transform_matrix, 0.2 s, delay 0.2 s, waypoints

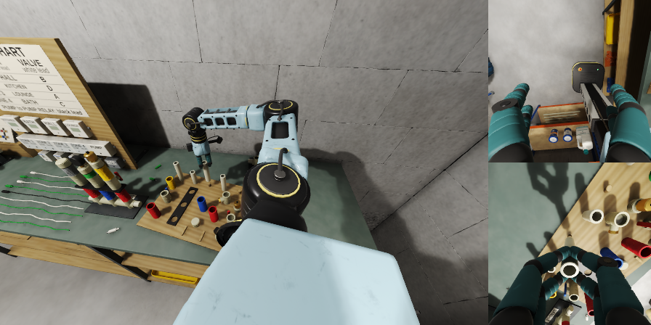R 385 -544 162, 0 0 -100, -60 80 0, 0, tips 19 -5 131, 19 6 131, -19 5 130, -19 -6 130. L 291 259 396, 0 0 -100, 0 -100 0, 112, tips 19 66 131, 19 -66 131, -19 -66 131, -19 66 131. Base. Head -74 43. Camera 74 -81 664, 20 -71 -68, -96 -27 0
right matrix: -0.798 -0.603 0.005 0.385 -0.603 0.798 0.000 -0.544 -0.004 -0.003 -1.000 0.162; gripper: 0.000; thumb: 0.019 -0.005 0.131; index: 0.019 0.006 0.131; middle: -0.019 0.005 0.130; ring: -0.019 -0.006 0.130
left matrix: 1.000 0.001 -0.002 0.291 0.001 -1.000 0.001 0.259 -0.002 -0.001 -1.000 0.396; gripper: 0.112; thumb: 0.019 0.066 0.131; index: 0.019 -0.066 0.131; middle: -0.019 -0.066 0.131; ring: -0.019 0.066 0.131
base: 0.000 0.000 0.000
head: -1.300 0.747

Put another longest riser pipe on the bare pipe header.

right matrix: -0.792 -0.610 -0.003 0.348 -0.610 0.792 -0.003 -0.575 0.004 0.000 -1.000 0.170; thumb: 0.019 0.006 0.125; index: 0.019 -0.011 0.123; middle: -0.019 -0.009 0.123; ring: -0.019 0.009 0.123
left matrix: 1.000 0.001 -0.002 0.291 0.001 -1.000 0.000 0.259 -0.002 0.000 -1.000 0.396
head: -1.297 0.747
